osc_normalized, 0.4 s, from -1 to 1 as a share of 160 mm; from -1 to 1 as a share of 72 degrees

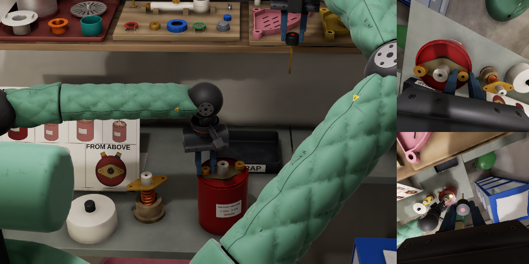R 879 -374 526, 0 1 -100, 0 -100 -1, 30. L 767 -180 189, 0 0 -100, -31 95 0, 24. Camera -481 -396 1182, 81 15 -57, 17 -98 -2

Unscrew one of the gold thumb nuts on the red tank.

[-0.001, -0.003, 0.000, 0.000, 0.000, 0.000, 1.00, 0.002, 0.005, 0.001, 0.001, -0.001, 0.648, 1.00]
